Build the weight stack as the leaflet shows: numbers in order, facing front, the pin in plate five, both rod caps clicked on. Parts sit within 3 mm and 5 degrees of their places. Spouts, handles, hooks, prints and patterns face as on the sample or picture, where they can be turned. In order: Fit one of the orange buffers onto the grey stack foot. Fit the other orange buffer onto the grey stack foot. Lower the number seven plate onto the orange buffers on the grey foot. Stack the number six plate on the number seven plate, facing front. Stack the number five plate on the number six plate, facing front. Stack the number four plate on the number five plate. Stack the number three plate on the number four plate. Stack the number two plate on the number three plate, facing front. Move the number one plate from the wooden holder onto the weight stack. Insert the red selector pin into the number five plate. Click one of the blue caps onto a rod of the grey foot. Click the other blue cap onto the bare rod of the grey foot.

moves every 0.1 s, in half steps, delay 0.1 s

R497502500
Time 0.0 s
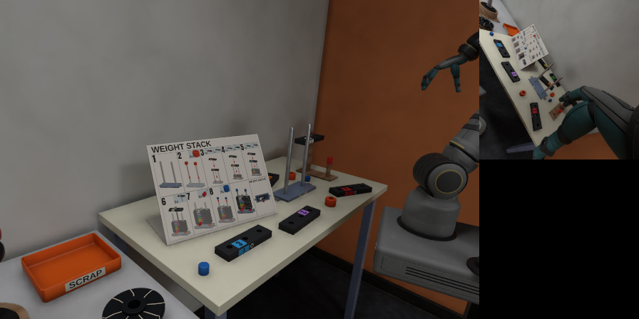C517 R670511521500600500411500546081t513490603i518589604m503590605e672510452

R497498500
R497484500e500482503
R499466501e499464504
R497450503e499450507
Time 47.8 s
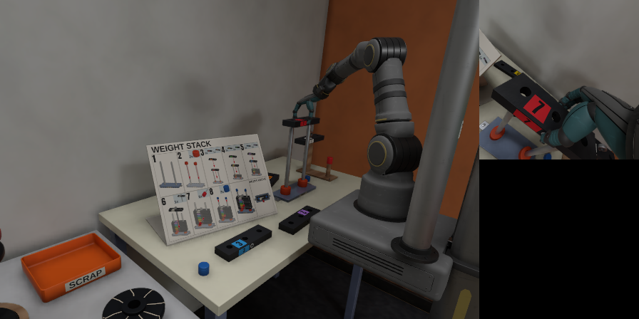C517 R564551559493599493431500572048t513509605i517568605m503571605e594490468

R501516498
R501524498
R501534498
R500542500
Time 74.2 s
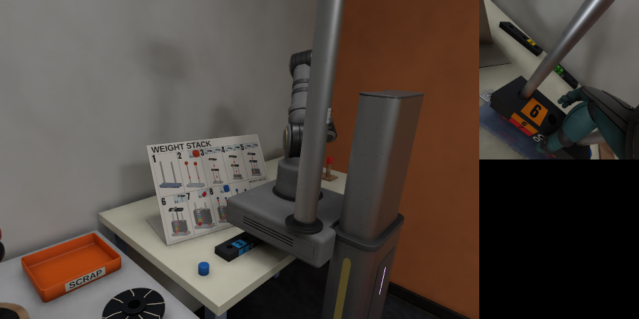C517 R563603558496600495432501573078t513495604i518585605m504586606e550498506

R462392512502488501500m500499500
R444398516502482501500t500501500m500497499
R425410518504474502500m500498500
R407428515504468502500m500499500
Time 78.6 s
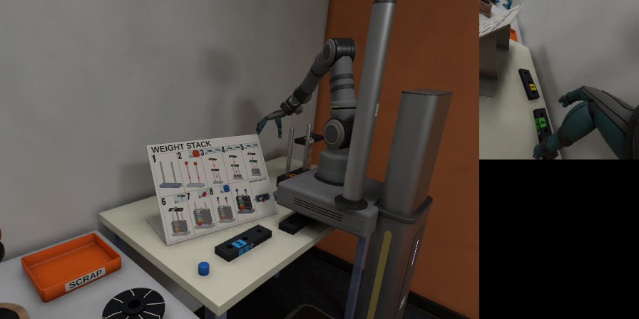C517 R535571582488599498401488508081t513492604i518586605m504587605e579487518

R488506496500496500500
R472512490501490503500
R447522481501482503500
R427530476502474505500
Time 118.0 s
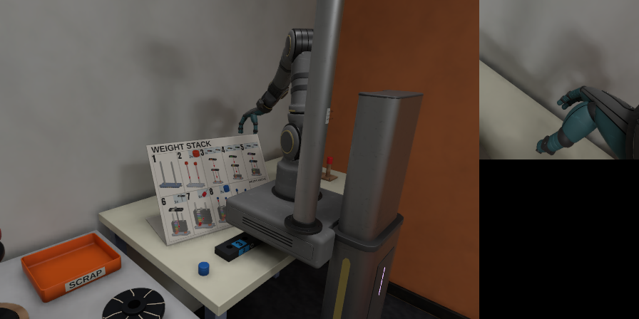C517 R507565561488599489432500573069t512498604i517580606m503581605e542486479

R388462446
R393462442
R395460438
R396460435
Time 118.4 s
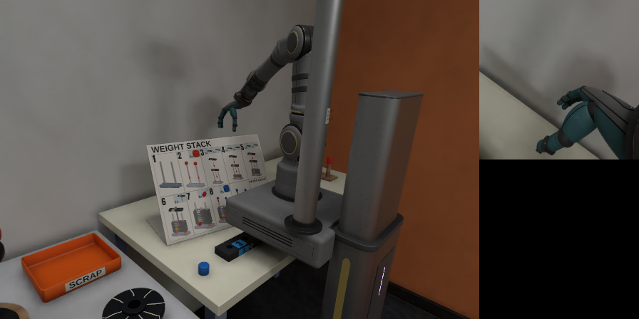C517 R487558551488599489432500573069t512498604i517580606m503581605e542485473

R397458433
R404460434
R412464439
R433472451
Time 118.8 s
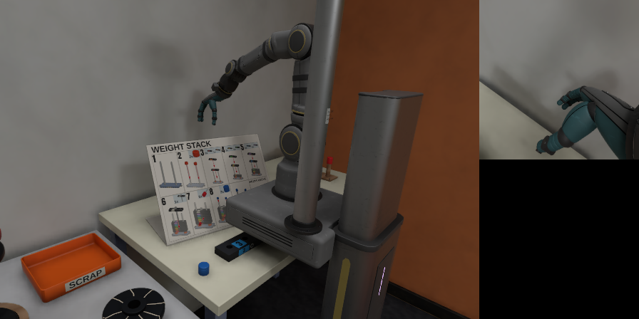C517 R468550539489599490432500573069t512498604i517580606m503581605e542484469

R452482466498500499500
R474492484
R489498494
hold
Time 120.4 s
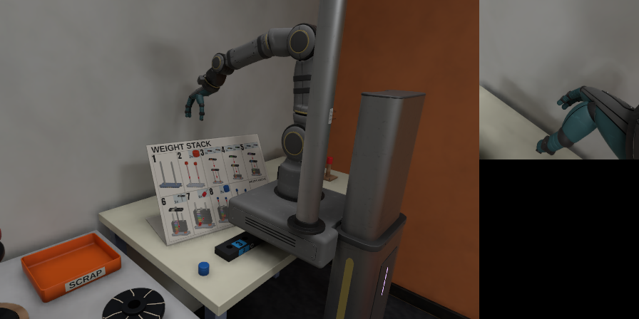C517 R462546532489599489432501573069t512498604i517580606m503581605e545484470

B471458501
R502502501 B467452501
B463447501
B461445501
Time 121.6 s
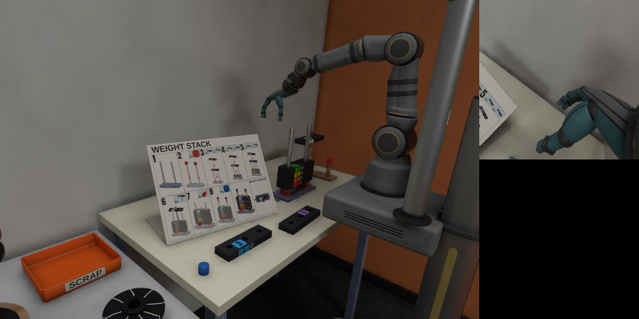C517 R534546548489599489431500573069t512498604i517580606m503581605e616484486

B491487500
hold
hold
hold
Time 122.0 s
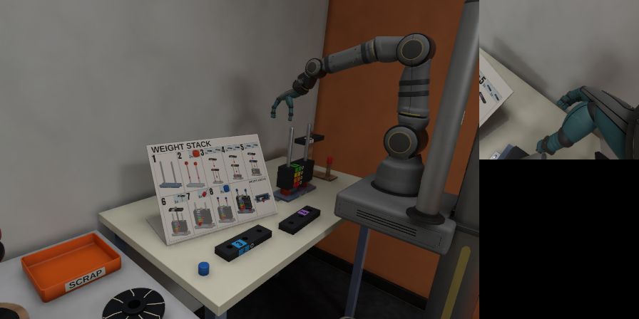C517 R541546550489599489431501573069t512498604i517580606m503581605e624484487

hold
hold
R492508489
R483514473
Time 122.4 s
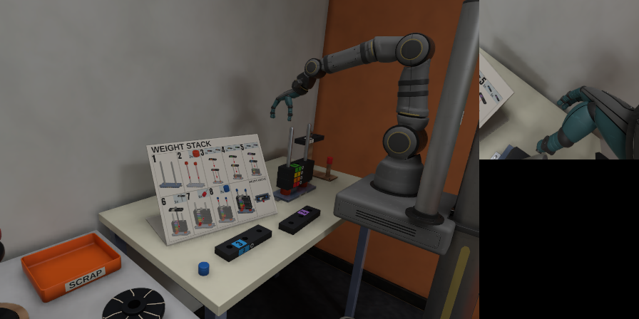C517 R541546550489599489431501573069t512498604i517580606m503581605e624484487

R468524445
R457532423500502500500
R447538404
R444542396
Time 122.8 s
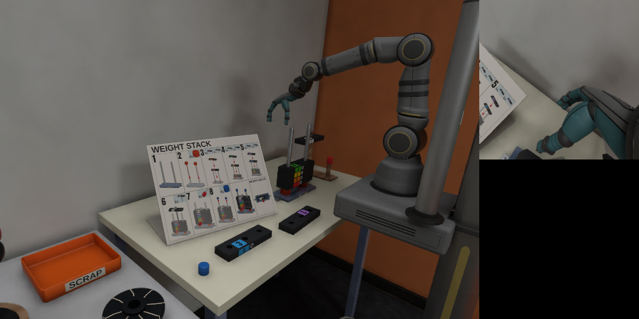C517 R536549541489599489432501573069t512498604i517580606m503581605e624484486

R444546393
R445548391
R449552391
R453558391
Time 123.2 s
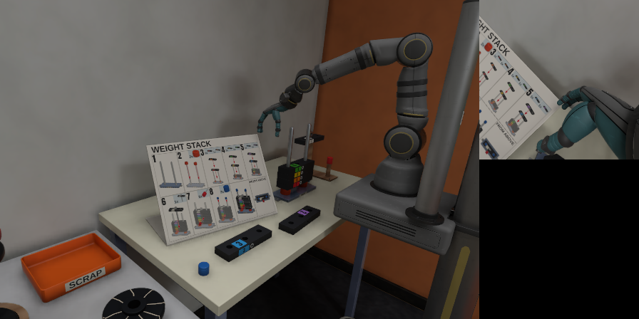C517 R526557522489599489432500573069t512498604i517580606m503581605e621485486

R461566393
R465572395
R470578398
R474582400
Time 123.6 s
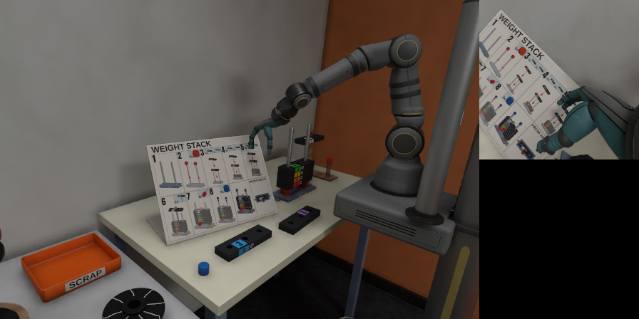C517 R518568502489599489432501573069t512498604i517580606m503581605e613486488

R477586402
R481588404
R482588407
R484590406497502501500
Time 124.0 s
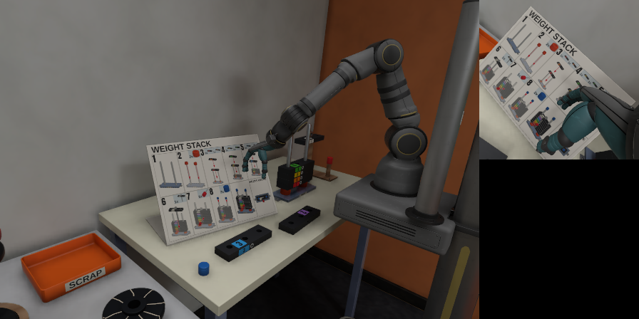C517 R514583484489599490432500573069t512498604i517580606m503581605e599491487

R484592406
R485592408
R486590416
R488584424
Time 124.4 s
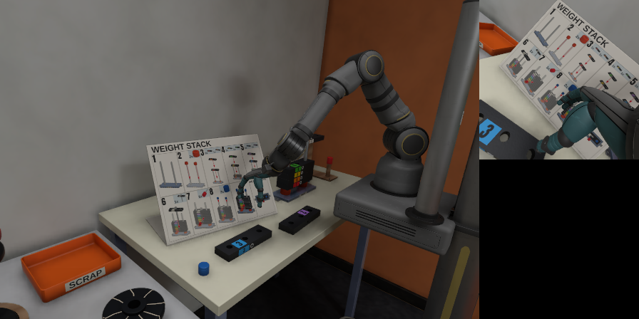C517 R510599466489599489433501574069t512498604i517580606m503581605e585500482

R492568443
R495550463
R498528483
hold
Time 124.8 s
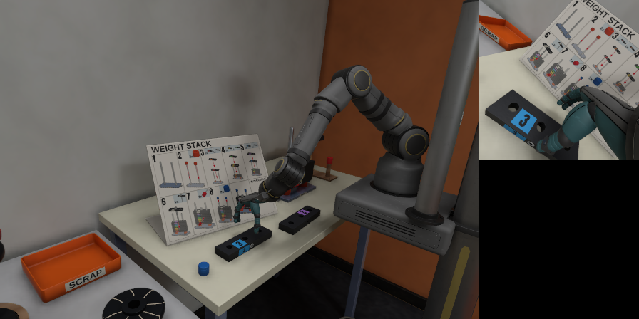C517 R508612455489599489433501574069t512498604i517580606m503581605e577510475

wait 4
R501500503
hold
hold
hold
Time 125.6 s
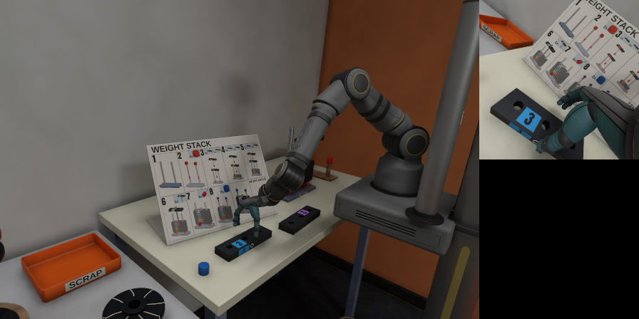C517 R508614454489599489432501574069t512498604i517580606m503581605e576511474

R501514503
R503528504
R503542504
R503548504
R501544503500500500500
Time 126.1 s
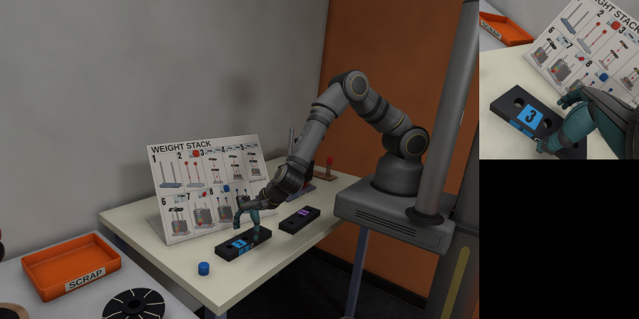C517 R509617454489599489432501574069t512498604i517580606m503581605e575513474

R501534503
R501520503
hold
hold
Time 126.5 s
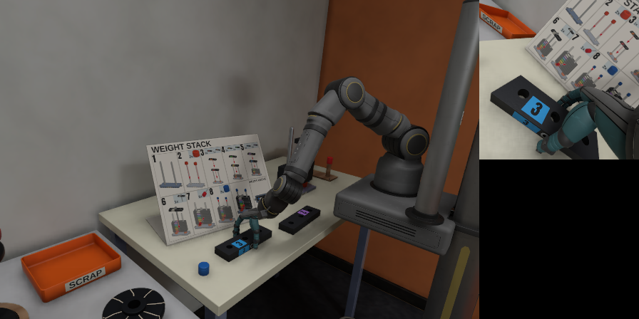C517 R509624454489599489432501574069t512498604i517580606m503581605e572517472

hold
Rt500505500i500497500m500495500
hold
Rt500505500i500497500
Rt500505500i500497500m500495500
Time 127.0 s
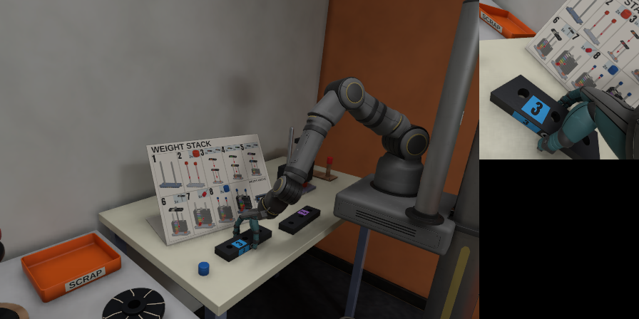C517 R509624454489599489432501574063t512502604i517577606m503577605e572517472

Rt500505500i500497500m500495500
Rt500505500i501497500m500495500
Rt500499500i501497500m500495500
Rt500499500i500497500m501500500
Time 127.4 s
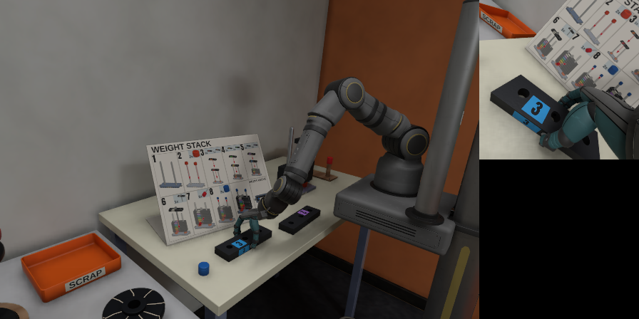C517 R509624454489599489432501574054t512505604i518573606m503572606e572517472

Ri500497500
Ri500497500
Ri500496500
hold
Rt501507500m500498499
Rt502523497i499487498m500492498
Rt503537492i499477495m500487498
Rt503540489i499474493m500486497
R501498503t503541488i500472493m500483497
R501494503
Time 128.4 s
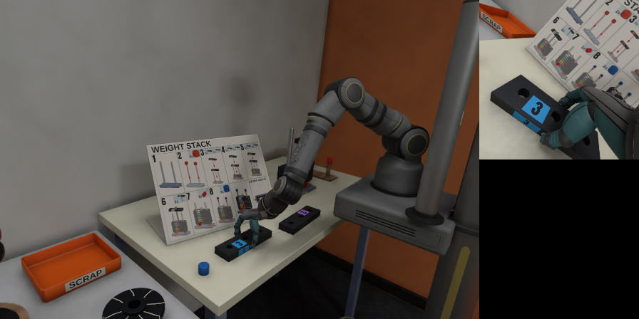C517 R509624454489599489432500574048t513508604i517568605m504571605e572517472

R501486503
R500478500t503541487i499473493
R499468502
R499458502
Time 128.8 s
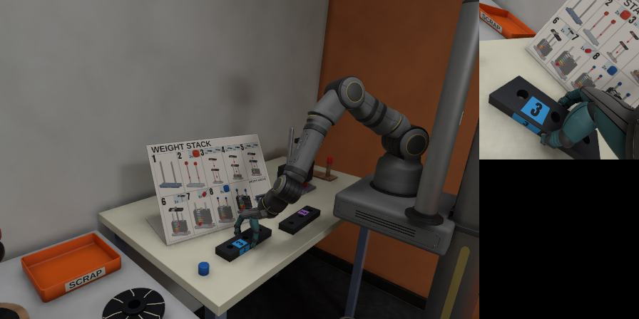C517 R509623454489599489433501574048t511508604i518567605m504571605e573517472

R501452503
hold
hold
hold
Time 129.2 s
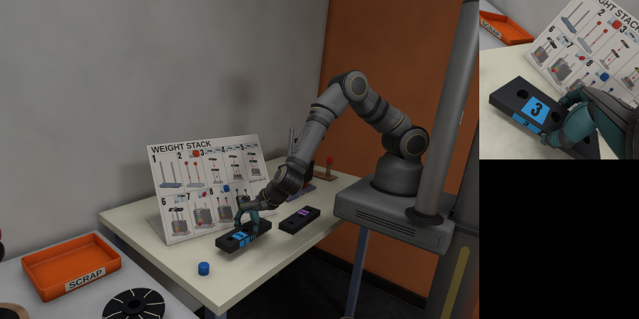C517 R508617454489599489432501574048t511508604i518568605m504571606e575513474

R502492501
hold
R504486505
R506478510
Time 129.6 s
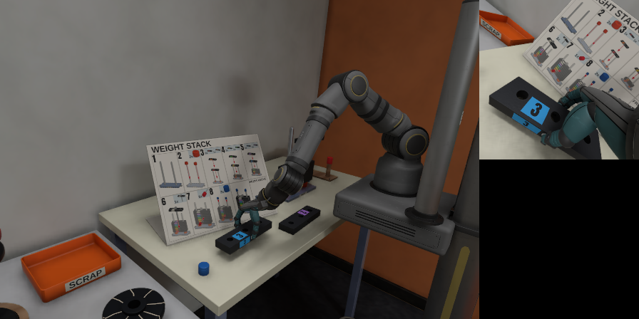C517 R508617454489599489432501574048t511508604i518568605m504571606e575512474

R510462519t506541487
R515446531
R521428545
R529414561
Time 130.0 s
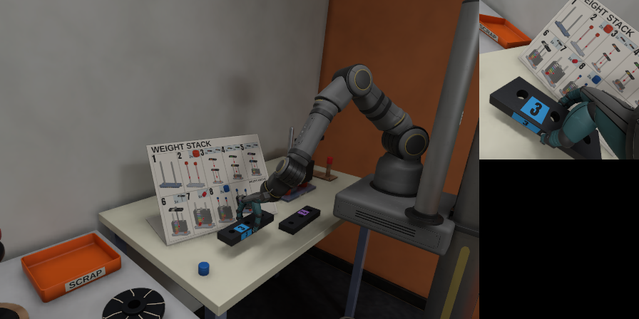C517 R510611458489599489432501574048t513508605i518568605m504571606e578508476

R534402572
R537396579
R538394581
R540396582
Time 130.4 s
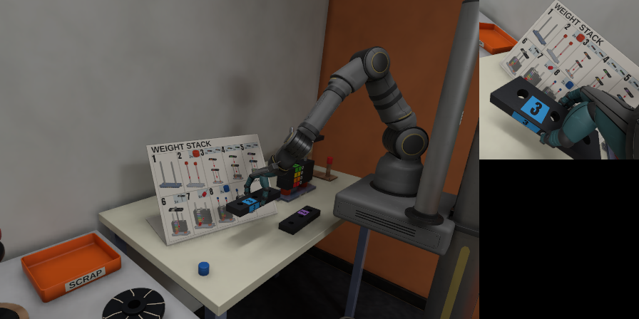C517 R516594470489599489432501574048t513508605i518568605m504571606e591496482

R540396582
R539398584
R540400587
R542402588
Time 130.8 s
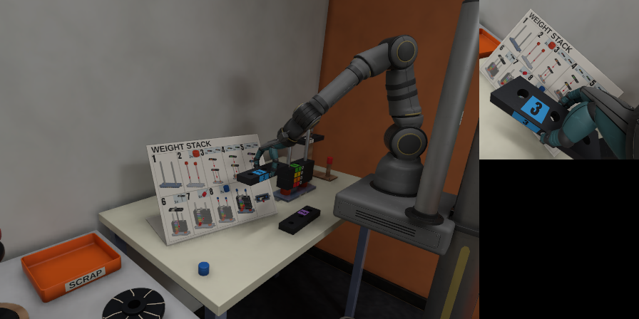C517 R523577485489599489433501574048t513508605i518568605m504571606e609487485

R543404589
R544406591
R547412595
R550416597
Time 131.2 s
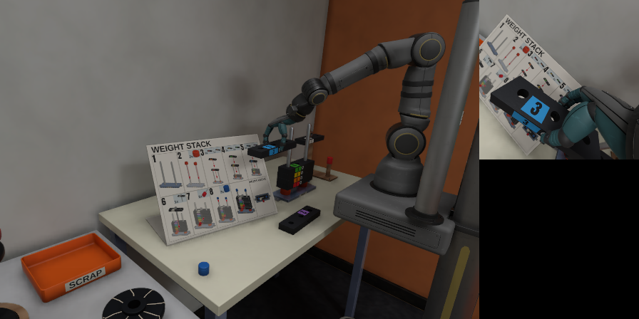C517 R531561501489599488433501574048t513508605i518568605m504571606e626484482

R553424601
R557430602
R559442606
R563452611499500502500
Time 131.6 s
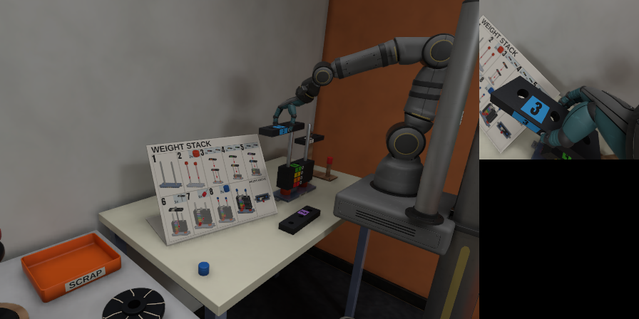C517 R540548519489599488433501574048t513508605i518568605m504571606e636485480

R565462612
R567468613
R567476613
R568484611500502500500
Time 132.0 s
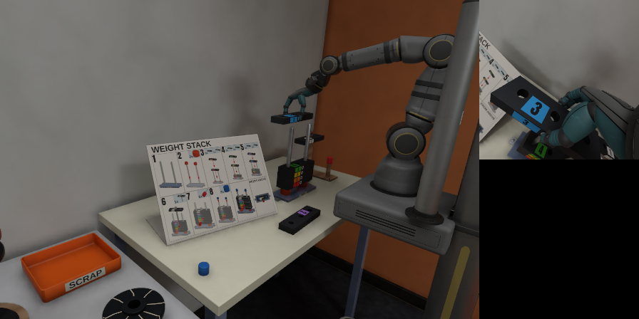C517 R552542539488598487433501574048t513508605i518568605m504571606e640485481

R560498600499502502500
R549514583t503541487
R535528557
R521530534
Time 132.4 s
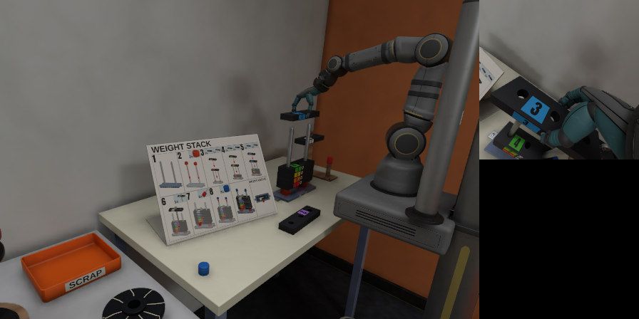C517 R562544556487598487433501574048t513508605i518568605m504571606e637485485

R510522515
hold
hold
hold
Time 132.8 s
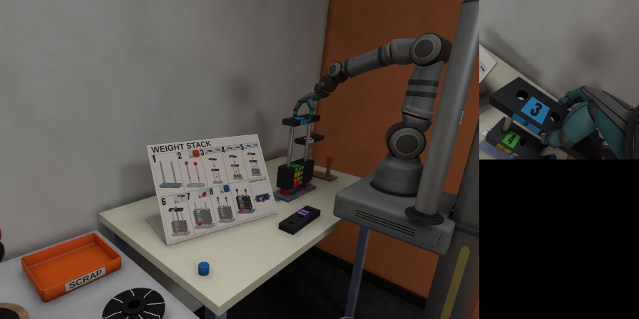C517 R564548559487598487433501574048t512508605i518568605m504571606e635485486

hold
hold
hold
R501494498
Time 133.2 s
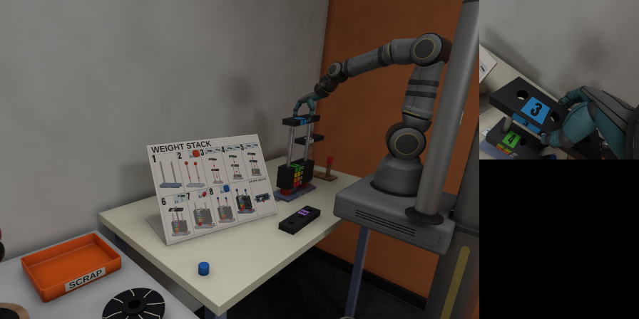C517 R564548559487598487433501574048t512508605i518568605m504571606e635485486

hold
hold
hold
R501494503499500502500
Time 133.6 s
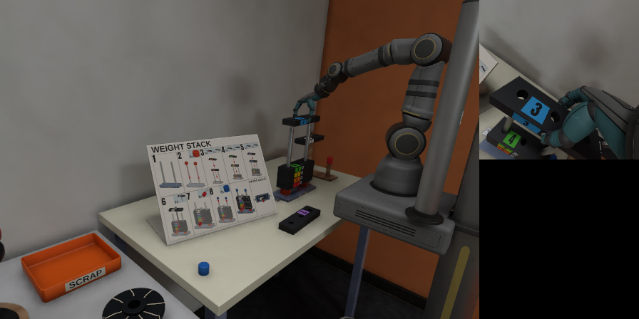C517 R564549559487598487433501574048t512508605i518568605m504571606e635485486

R501498503
R502502501496500503500
R502508501
R502510501
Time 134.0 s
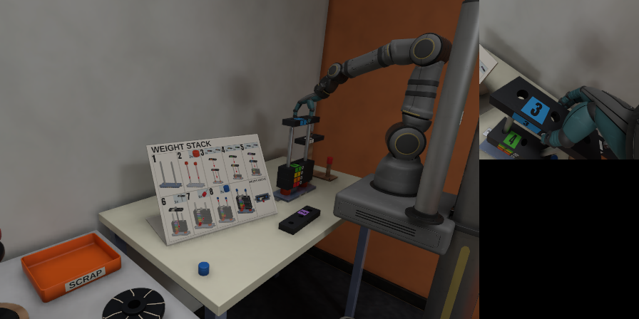C517 R564550559486598486433501574048t512508605i518568605m504571606e635485487

R502512501499500502500
R502516501
R502522501
R502530501
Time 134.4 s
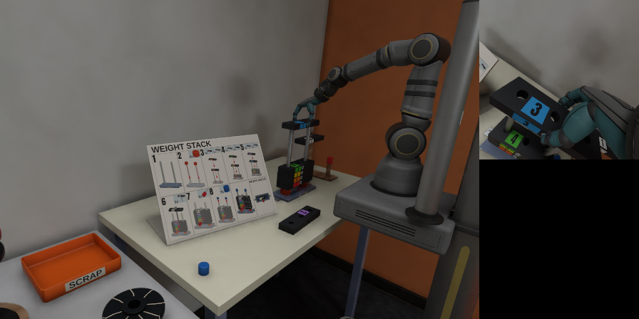C517 R564553559486598485433501574048t512508605i518568605m504571606e634485487

R502536501
R502542501
R502546501
R502546501
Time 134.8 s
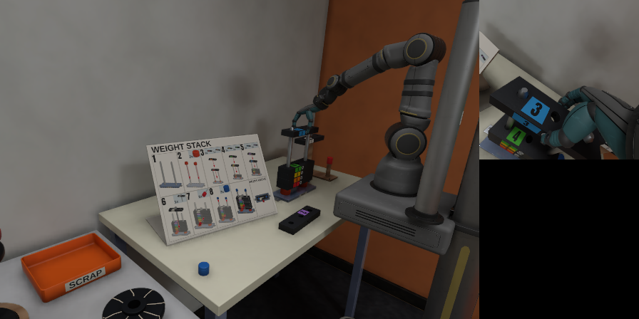C517 R564561559486598485433501574048t512508605i518568605m504571606e631484488

R501546503
R501546503
R499548502
R502548501
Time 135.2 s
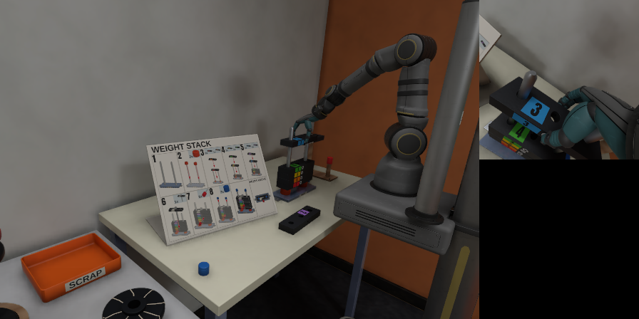C517 R563570559486598485433501574048t512508605i518568605m504571606e626485491

R502548501
R502546501
R501548503
R501548503
